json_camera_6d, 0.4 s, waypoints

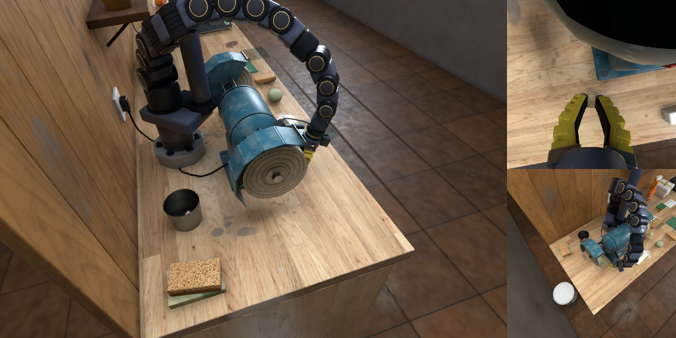R 127 -23 806, -26 70 66, -1 -69 73, 11. Camera 630, -7 -71 -70
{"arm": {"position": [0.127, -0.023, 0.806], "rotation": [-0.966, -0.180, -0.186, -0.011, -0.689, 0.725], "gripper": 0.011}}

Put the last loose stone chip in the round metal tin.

{"arm": {"position": [0.138, -0.145, 0.758], "rotation": [-0.934, -0.187, -0.303, 0.022, -0.880, 0.475], "gripper": 0.011}}
